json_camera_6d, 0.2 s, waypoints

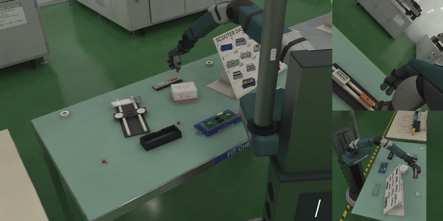R 47 -213 1747, 6 81 58, -56 -46 69, 22, tips 15 28 124, 24 65 125, 7 65 125. Base. Camera 871, -7 -83 -56
{"arm": {"position": [0.047, -0.213, 1.747], "rotation": [-0.828, 0.364, -0.428, -0.558, -0.456, 0.693], "gripper": 0.022, "thumb": [0.015, 0.028, 0.124], "index": [0.024, 0.065, 0.125], "middle": [0.007, 0.065, 0.125]}, "base": [0.000, 0.000, 0.000]}

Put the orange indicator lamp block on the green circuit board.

{"arm": {"position": [0.048, -0.202, 1.756], "rotation": [-0.831, 0.360, -0.425, -0.555, -0.465, 0.690], "gripper": 0.022, "thumb": [0.015, 0.028, 0.124], "index": [0.024, 0.065, 0.125], "middle": [0.007, 0.065, 0.125]}, "base": [0.000, 0.000, 0.000]}
